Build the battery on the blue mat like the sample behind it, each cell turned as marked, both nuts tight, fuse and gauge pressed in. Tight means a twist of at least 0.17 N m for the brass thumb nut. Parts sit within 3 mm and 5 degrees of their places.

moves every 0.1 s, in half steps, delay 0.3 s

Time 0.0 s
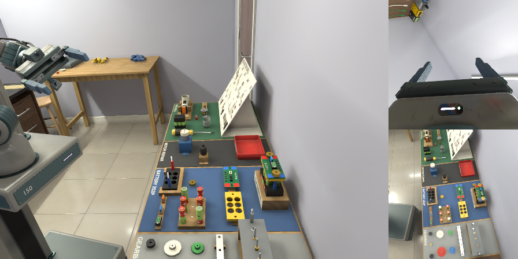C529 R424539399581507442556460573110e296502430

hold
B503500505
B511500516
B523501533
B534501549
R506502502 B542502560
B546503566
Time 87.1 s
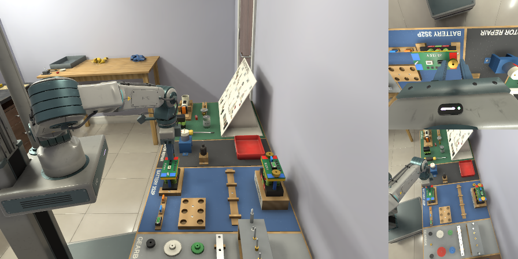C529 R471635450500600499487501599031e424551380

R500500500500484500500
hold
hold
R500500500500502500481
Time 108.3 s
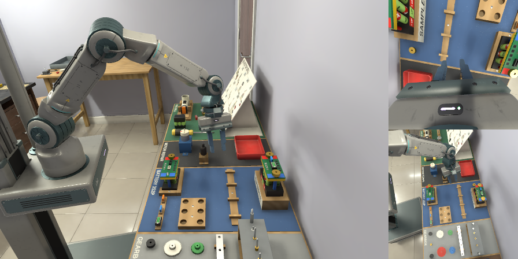C529 R517629447510596473404502473031e440530438

R600514494487424485500e525538474
R593530493488430486500e530548470
R572552495491446488500e532552474
R547568498493464492500e531552486
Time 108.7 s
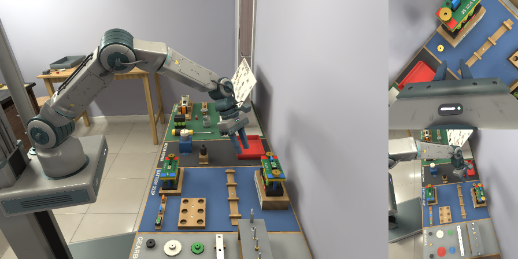C529 R539629446534590474435503424031e446537434

R523562500496480495500e524540495
R509544502
R500522500
hold
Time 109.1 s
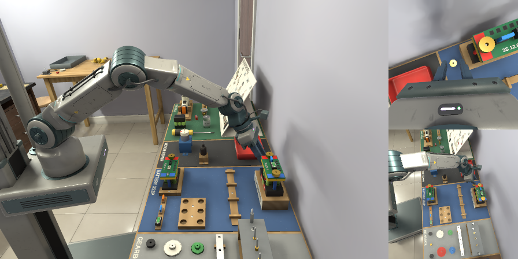C529 R555640444549585483470499405031e454548429

hold
hold
R500508500
R500518500
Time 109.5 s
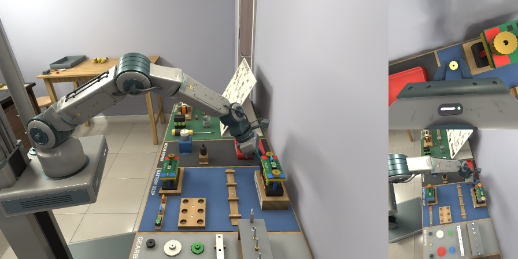C529 R556646444551585485473499404031e455552430

R500524500
R500524500
R501518498
R501512498501500498500
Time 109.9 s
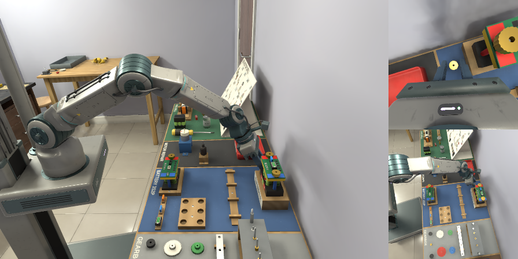C529 R556648444551585485473499404031e456552430

R500506500
hold
hold
R500500500500500500486
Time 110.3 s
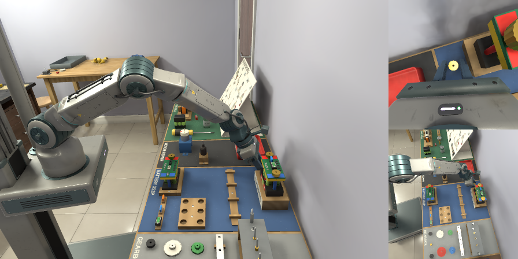C529 R557652444552584485473500404031e457554431

hold
hold
hold
R500500500500500500493
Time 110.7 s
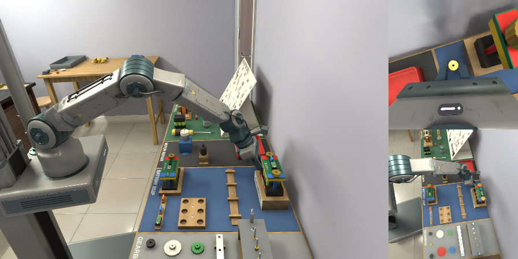C529 R557652444552584485473500404024e457554431

R500500500500500500504
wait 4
R500484500
R500462500
R497432498
R490410497500502500500e469454484
R469406494500506500500
R446416489500508500500
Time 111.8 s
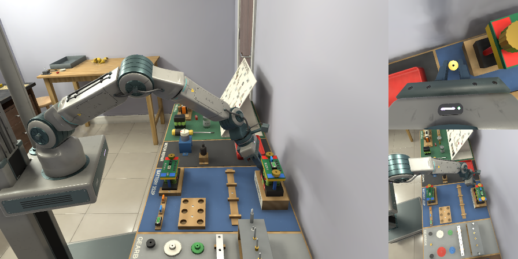C529 R557650444552584485473500404024e456553431

R422440483500512500500
R406468478499514502500
R397488477500516503500e437434510
R394498477500516503500e439440511
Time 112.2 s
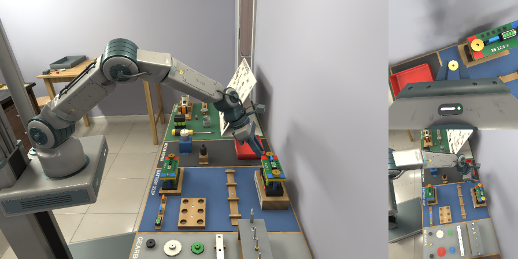C529 R550630443551584484470500405024e447539428

R393500476499516502500e438446515
R393500476500518500500
R391500477502518501500
R391502477500516503500
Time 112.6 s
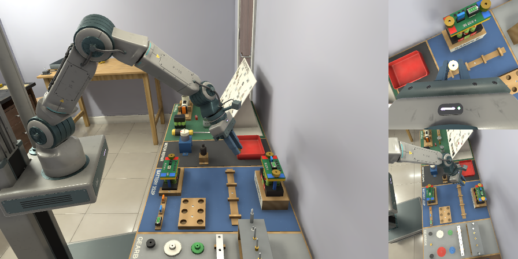C529 R531625439549584479461500408024e433524431

R394502477499516502500
R394500477500516500500
R394500477502516501500
R395502475500516503500
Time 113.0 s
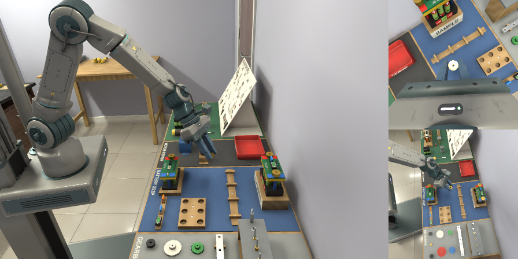C529 R505625433546585472448500414024e419514436

R406502478499516502500
R422502483500514500500
R452508491
R481514495
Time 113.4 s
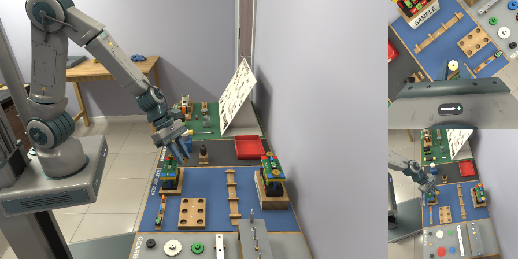C529 R482626428542585467438500421024e405507441

R496512499
hold
R500500500
hold
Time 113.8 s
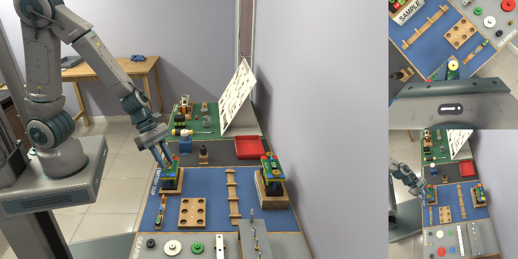C529 R471627426540585465434500425024e399505442

hold
R500506500
R498514499
R498518499498500499500
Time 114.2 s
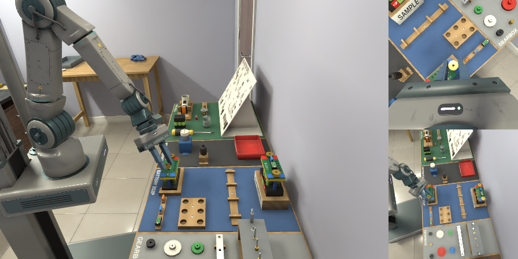C529 R471628425540585465434500425024e400505442

R500514500e519506489
R500512500
R500510497
R500510500
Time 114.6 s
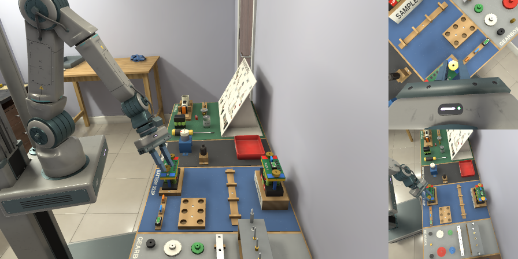C529 R470630425540584464434500425024e402506442

R500508500
R500506500
hold
hold
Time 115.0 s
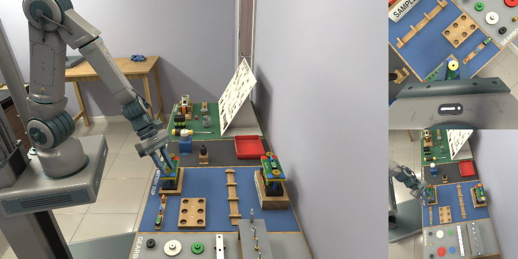C529 R471633425540584464434500425024e405507440

hold
R500498500500500500510
R500498500500500500508
hold
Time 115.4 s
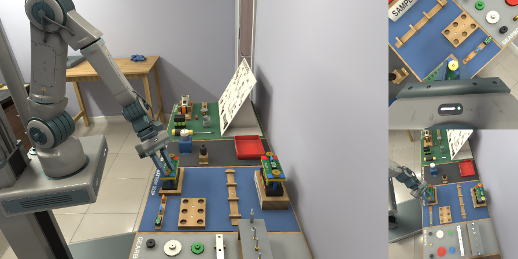C529 R471634425540584464434500425024e406508439

hold
R500500500499496502500
R499500502495478514500
R499500502492458527500
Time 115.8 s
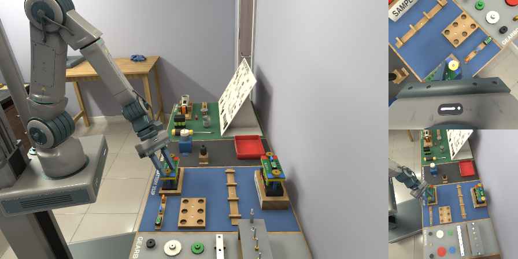C529 R471634425540584464434500425032e406508439

R499500502490448533500
R499500502490442533500e496502472
R500502503493438532500e496506446
R500502500493434532500e497512432
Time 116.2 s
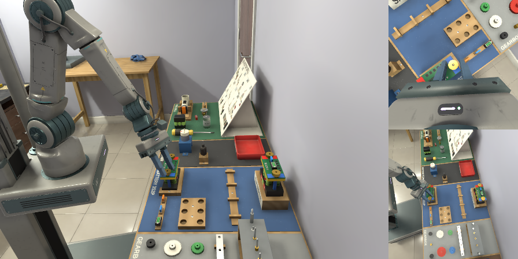C529 R470634425537587468447491416032e405507439

R500500500494428534500
R499500502496424532500e500516434
R499500502498420532500
R499500502501412531500
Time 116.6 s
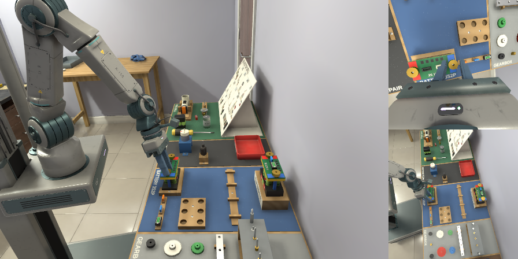C529 R470634426527593476493477403032e404509430

R499502502505404529500e506540406
R499502502509400527500
R498502499511396526500
R497500500506394515500e505556418
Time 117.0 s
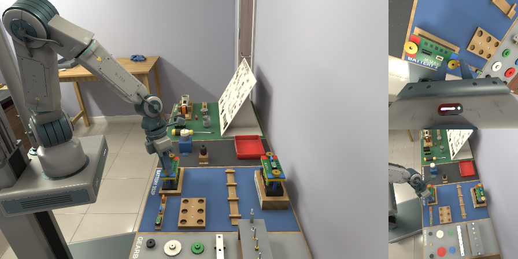C529 R470634426516598485546479413032e405513415

R500500500502394504500
R498500499500396500500
R500502500499396502500e500550444
R500502500500396500500
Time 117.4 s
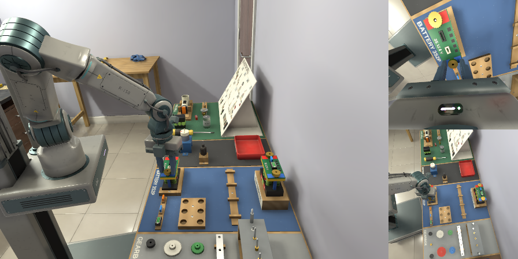C529 R469635426501600499598499479032e406524394

R500500500500396500500e499550452
R499500502498396499500
R500502500498396499500
R498502499500396500500e501546466
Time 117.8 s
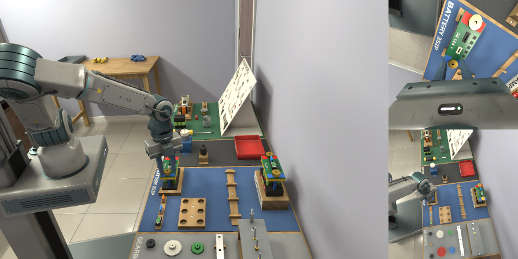C529 R469635426500600499584500554032e405535383

R500500500500396500500
R501500498500396500500e505546471
R500500500500404500500
R500500500500440500500
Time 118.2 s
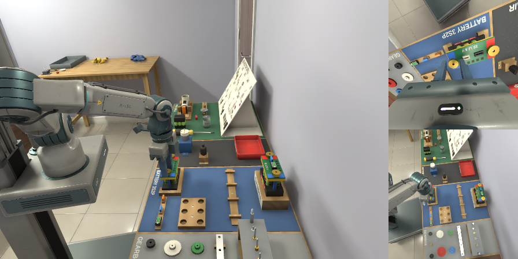C529 R469635426500600499521501598032e406544375

R500500500500478500500
hold
hold
R500500500500500500480
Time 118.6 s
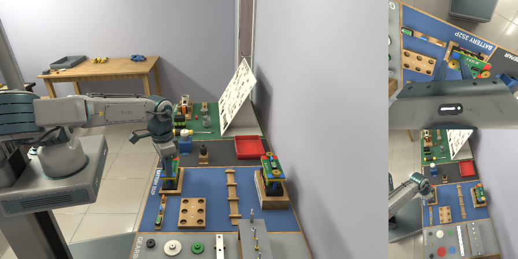C529 R469635426500600499458500591032e406552370

hold
hold
hold
R500500500500508500500
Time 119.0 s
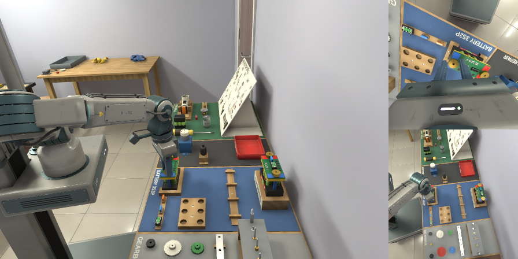C529 R469635426500600499456500590024e406552370

R500500500500550500500e500484510
R500502500500592500500
R499502502500612500500
R499502502500618500500e497454533
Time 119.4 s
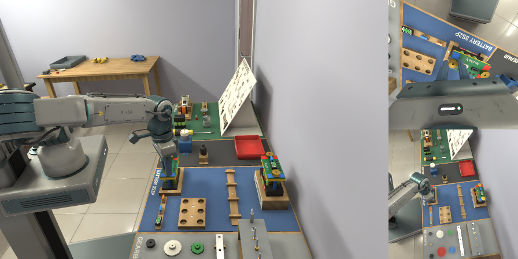C529 R469635426500600499463501593023e406552370

R499502502502618501500
R499502502502618501500
R499502502500618500500
R499502502500618500500e502454544
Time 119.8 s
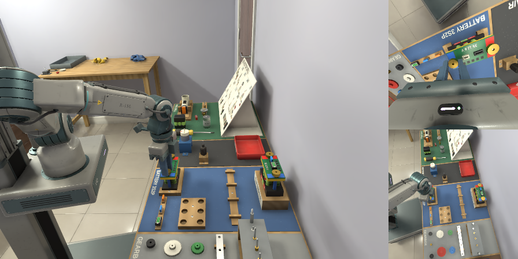C529 R469635426500600499544501590023e406543376

R502502501500618500500
R502502501500618500500
R502502501500618500500e503460552
R502502501500618500500
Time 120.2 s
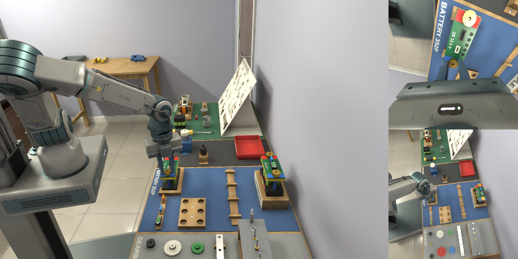C529 R469635426500600499597500523023e405532385

R502502501500618500500
R500502500500618500500e505470549
R500502500500618500500
R502502501500618500500
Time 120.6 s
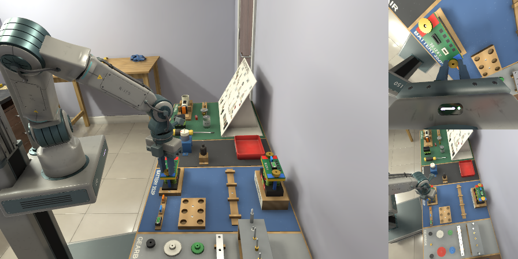C529 R469635426500600499585500448023e406523397

R502502501500618500500e506480545
R502502501500616500500
R500502500500616500500
R500502500500618500500e506488538
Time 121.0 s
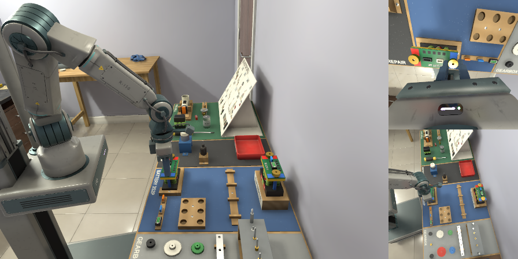C529 R469635426500600499502499400023e408517408

R500502500500618500500
R500502500500618500500
R500502500500618500500e505494529
R500502500500618500500
